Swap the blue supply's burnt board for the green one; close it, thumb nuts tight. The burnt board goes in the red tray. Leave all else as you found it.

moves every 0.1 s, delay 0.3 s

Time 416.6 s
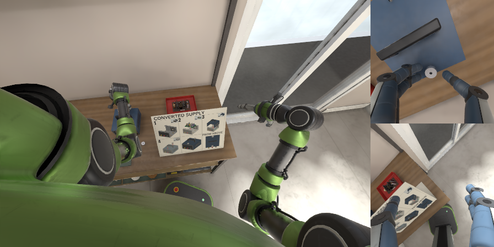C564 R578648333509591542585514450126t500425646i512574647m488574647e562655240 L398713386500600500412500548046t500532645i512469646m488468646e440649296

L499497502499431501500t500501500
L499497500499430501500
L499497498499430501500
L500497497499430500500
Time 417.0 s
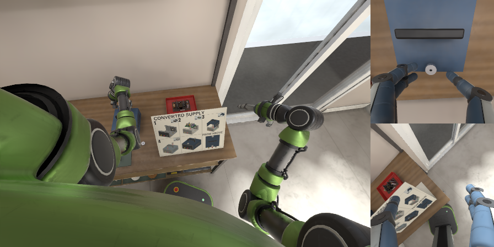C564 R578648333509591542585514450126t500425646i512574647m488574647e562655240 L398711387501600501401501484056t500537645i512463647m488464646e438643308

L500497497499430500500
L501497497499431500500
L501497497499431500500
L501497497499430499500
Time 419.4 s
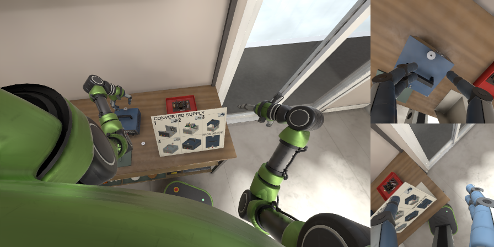C564 R578648333509591541585514450126t500425646i512574647m488574647e562655240 L404699381499600499583501555057t500537645i512463647m488464646e431647297

L523503476499468501500
L522503476499469501500
L520507479500472501500
L516512482500477500500
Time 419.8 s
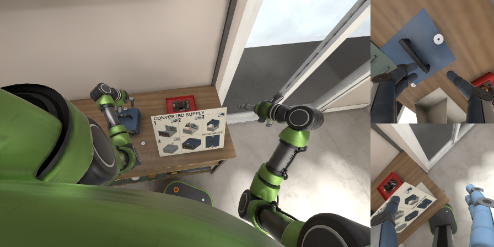C564 R578648333509591541585514450126t500425646i512574647m488574647e562655240 L411701374499600498558503581057t500537645i512463647m488464646e440653284

L511516488500485500500
L505516493
L502511497
hold
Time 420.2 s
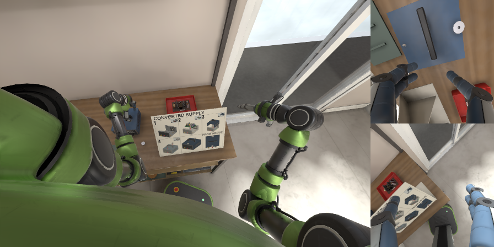C564 R578648333509591542585514450126t500425646i512574647m488574647e562655240 L418704367499600496526504596057t500537645i512463647m488464646e447656271

hold
hold
hold
B499499500
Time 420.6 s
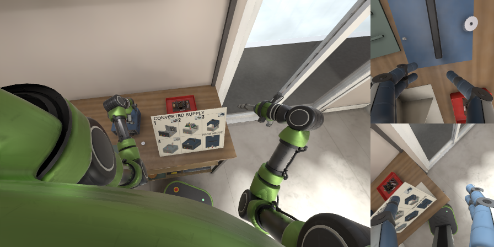C564 R578648333509591542585514450126t500425646i512574647m488574647e562655240 L419707366499600496522504597057t500537645i512463647m488464646e447656270

B493494500
B482485500
L501498496 B470475501
B462468501
B459466500
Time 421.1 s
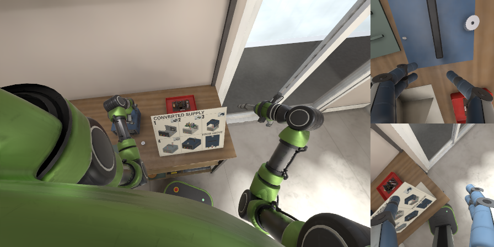C564 R578648332509591541585514450126t500425646i512574647m488574647e563655236 L419708364500600496522504597057t500537645i512463647m488464646e449656266

B461468500
B468473500
B479483500
hold
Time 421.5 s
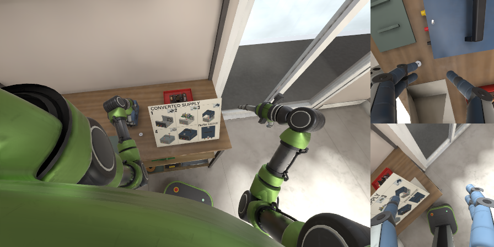C564 R578647332509590542585515450126t500425646i512574647m488574647e562655238 L419707365499600497522503597057t500537645i512463647m488464646e448656268

hold
hold
hold
hold
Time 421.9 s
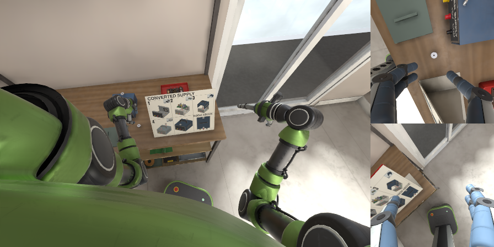C563 R578647335509590542585515450126t500425646i512574647m488574647e560655244 L418707367499600497522503597057t500537645i512463647m488464646e446656274

hold
hold
hold
hold
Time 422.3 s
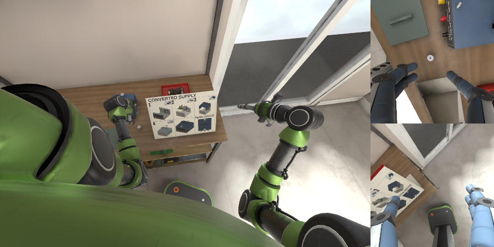C564 R578648332509591541585514450126t500425646i512574647m488574647e562655238 L419708365499600496522504597057t500537645i512463647m488464646e448656268

hold
hold
hold
hold
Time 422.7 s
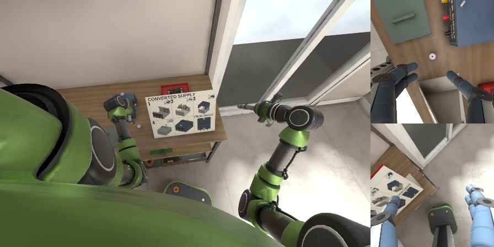C564 R578648333509591542585515450126t500425646i512574647m488574647e562655241 L419707366499600496522504597057t500537645i512463647m488464646e447656271

L501511497
L502525498
L502539498
L502544498
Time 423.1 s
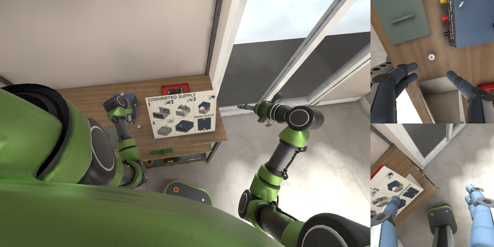C564 R578648333509591541585514450126t500425646i512574647m488574647e562655240 L419707365499600496522504597057t500537645i512463647m488464646e447656270

L501539497501500500500
L501529497
L501517497
L500509498
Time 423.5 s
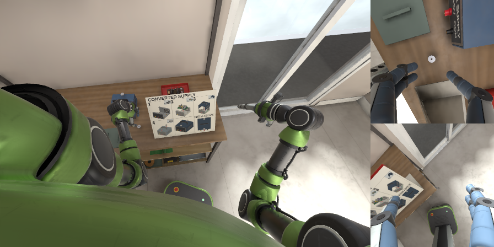C564 R578648333509591542585514450126t500425646i512574647m488574647e562655240 L419718365499600496522504597057t500537645i512463647m488464646e447656270

hold
hold
hold
hold
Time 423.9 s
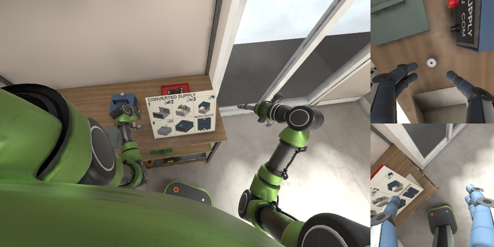C564 R578648333509591542585514450126t500425646i512574647m488574647e562655240 L420726365500600497522503597057t500537645i512463647m488464646e447656270

hold
L499505498t500496500i500504500m500504500
L498511498t500488500i500512500m500512500
L498519499i500512500
L498523500t500488500i500512500m500512500
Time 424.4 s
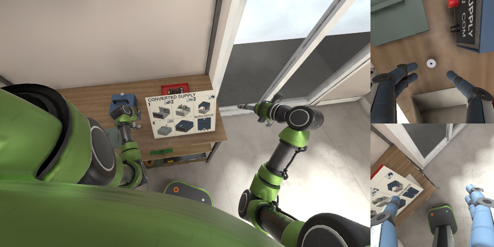C564 R578648333509591542585514450126t500425646i512574647m488574647e562655240 L419726365499600497522503597056t500537645i512464647m488464646e447656270

L499523499t500488500i500513500m500512500
L499520499500500501500t500494500i500505500m500505500
L499515499t500496499i500504499m500503499
L500510499t500497500i500504500m500503500
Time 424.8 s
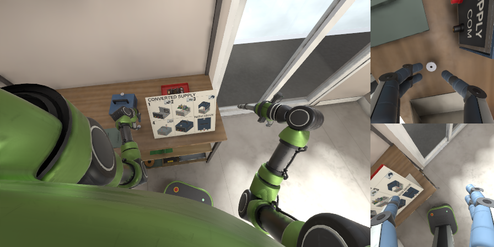C564 R578648333509591542585514450126t500425646i512574647m488574647e562655240 L419732365500600497522503597031t500524645i512476647m488476646e447656272

L500506499t500497499i500503499m500502499
L500503499t500493498i500506498m500505499
Lt500490496i500508497m500508497
L500501499t500489496i500509497m500509497
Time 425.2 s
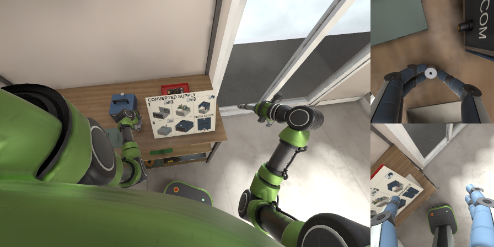C564 R578648333509591542585514450126t500425646i512574647m488574647e562655240 L419738365499600496522504597019t500518645i512483647m488482646e446656273

hold
hold
L500495498
L500489498
